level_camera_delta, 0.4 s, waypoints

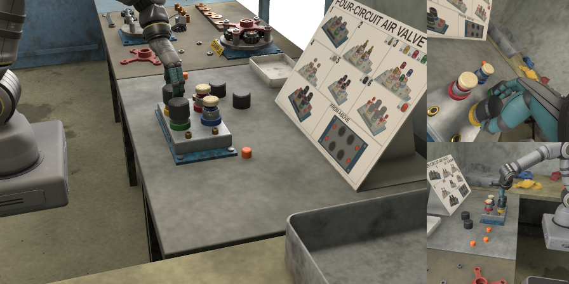R -104 458 1077, 0 100 0, 37 0 -93, 54, tips 13 6 104, 21 73 106, 5 73 106. Base. Camera 562, -1 49 87, 100 2 0

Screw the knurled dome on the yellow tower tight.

R499500500500388500501t500499500i500500500m500501500 B500500500
